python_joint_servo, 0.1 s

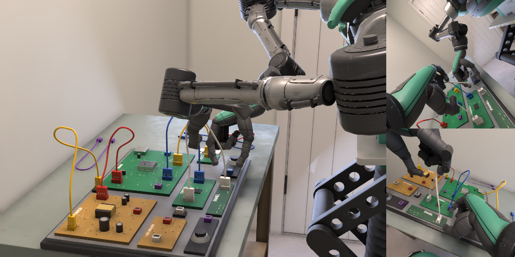R joints 100 17 -114 132 32 -75 136, 322 96 78, -1 38 -92, 100 2 -1, 21, tips 15 22 124, 15 72 125, 6 43 74, -10 40 66, -22 39 60. L joints 73 91 -81 125 149 -49 -93, 358 171 163, 14 -46 -87, 5 89 -46, 26, tips 17 -18 106, 16 -75 107, 6 -44 74, -10 -41 66, -21 -39 59. Torso joints 247. Base. Camera 111 1153 514, 25 -91 -32, -97 -26 0
right.servo_j([1.738, 0.305, -1.991, 2.305, 0.555, -1.310, 2.377])
right.gripper.move(0.021)
right.move_thumb(0.015, 0.022, 0.124)
right.move_index(0.015, 0.072, 0.125)
right.move_middle(0.006, 0.043, 0.074)
right.move_ring(-0.010, 0.040, 0.066)
right.move_little(-0.022, 0.039, 0.060)
left.servo_j([1.282, 1.580, -1.411, 2.175, 2.603, -0.848, -1.631])
left.gripper.move(0.026)
left.move_thumb(0.017, -0.018, 0.106)
left.move_index(0.016, -0.075, 0.107)
left.move_middle(0.006, -0.044, 0.074)
left.move_ring(-0.010, -0.041, 0.066)
left.move_little(-0.021, -0.039, 0.059)
torso.move(0.247)
base.move(0.000, 0.000, 0.000)

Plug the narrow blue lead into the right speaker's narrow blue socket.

right.servo_j([1.736, 0.305, -1.993, 2.303, 0.554, -1.308, 2.376])
right.move_middle(0.006, 0.044, 0.074)
right.move_ring(-0.010, 0.040, 0.065)
left.servo_j([1.302, 1.619, -1.381, 2.178, 2.625, -0.900, -1.612])
left.move_thumb(0.016, -0.018, 0.107)
left.move_index(0.016, -0.075, 0.108)
left.move_middle(0.006, -0.043, 0.074)
left.move_ring(-0.010, -0.041, 0.065)
